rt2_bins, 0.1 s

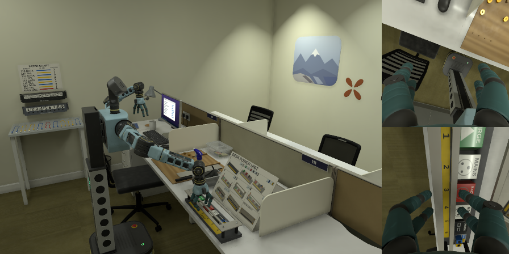R 349 -676 824, 7 -2 -100, 100 -1 7, 47, tips 19 -32 130, 19 31 131, -19 32 131, -19 -32 131. L 309 321 1127, 0 1 -100, 34 -94 -1, 112, tips 19 66 131, 19 -66 131, -19 -66 131, -19 66 131. Base. Camera -272 -1890 1672, 40 87 -28, 90 -43 -2

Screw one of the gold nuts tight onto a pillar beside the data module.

0 128 128 130 128 128 128 145 128 128 128 128 128 128 128 128 128 128 128 128 128 128 128 128 128 128 0 128 128 128 128 128 128 128 128 128 128 128 128 128 128 128
